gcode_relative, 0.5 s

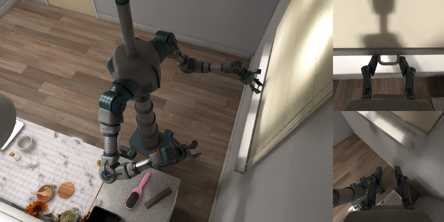R 449 -153 333, 40 62 -67, 84 -55 -1, 34. L 594 479 230, 82 10 -57, 12 -99 1, 56. Base. Camera 535 -590 1510, -25 42 -87, 86 52 0

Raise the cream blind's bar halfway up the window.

T1 G91 G1 X-0.4 Y0.2 Z0.0
T2 G91 G1 X0.4 Y0.9 Z85.2 A0.0 B0.0 C0.0 S45.9
